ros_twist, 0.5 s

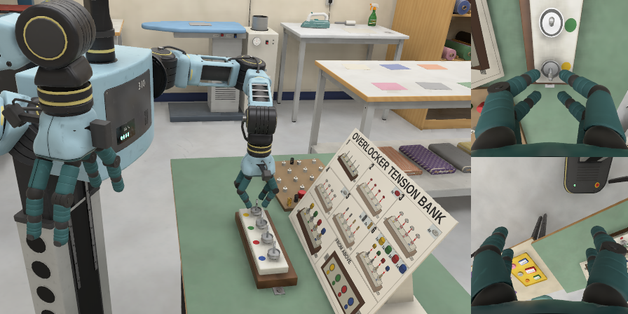R 260 -398 348, 0 0 -100, 0 100 0, 112, tips 19 -66 131, 19 66 131, -19 66 131, -19 -66 131. L 386 133 77, 0 0 -100, -89 -45 0, 25, tips 18 21 131, 19 -21 131, -19 -21 131, -19 20 131. Base. Camera 578 -807 660, -23 87 -44, 96 28 5

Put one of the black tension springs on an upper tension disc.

right_twist: {linear: {x: 0.000, y: 0.000, z: 0.000}, angular: {x: 0.00, y: 0.00, z: 0.00}}
right_gripper: {position: 0.112}
right_thumb: {thumb_x: 0.000, thumb_y: 0.000, thumb_z: 0.000}
right_index: {index_x: 0.000, index_y: 0.000, index_z: 0.000}
right_middle: {middle_x: 0.000, middle_y: 0.000, middle_z: 0.000}
right_ring: {ring_x: 0.000, ring_y: 0.000, ring_z: 0.000}
left_twist: {linear: {x: 0.011, y: 0.168, z: 0.001}, angular: {x: 0.00, y: -0.01, z: 0.33}}
left_gripper: {position: 0.020}
left_thumb: {thumb_x: 0.000, thumb_y: -0.002, thumb_z: 0.002}
left_index: {index_x: 0.000, index_y: 0.001, index_z: 0.002}
left_middle: {middle_x: 0.000, middle_y: 0.001, middle_z: 0.002}
left_ring: {ring_x: 0.000, ring_y: -0.001, ring_z: 0.002}
cmd_vel: {linear: {x: 0.000, y: 0.000}, angular: {z: 0.000}}
